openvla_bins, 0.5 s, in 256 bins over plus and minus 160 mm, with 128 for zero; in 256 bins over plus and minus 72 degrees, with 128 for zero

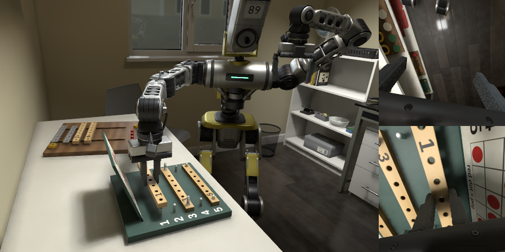R -110 152 769, -4 94 35, -92 10 -38, 23. L 362 -170 969, -4 94 35, 100 5 -2, 110. Base. Camera 486, 4 -94 -35

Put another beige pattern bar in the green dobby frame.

127 152 137 128 128 128 0 128 128 128 128 128 128 255 128 128 128
